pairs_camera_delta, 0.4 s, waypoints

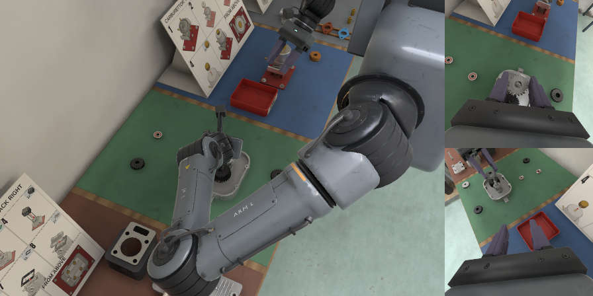R 164 -249 1329, -54 80 26, -66 -60 46, 45. L 17 -16 1221, 16 -10 98, 97 19 -14, 43. Base. Camera 1068, 1 -62 -78

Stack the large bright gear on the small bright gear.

R: position x=-1 y=+0 z=+0 rotation rx=+0.1 ry=-0.2 rz=-0.4 | L: position x=-2 y=+2 z=+3 rotation rx=+0.0 ry=-0.1 rz=+0.0 grip=-10 | base forward=+0 left=+0 turn_left=+0.0
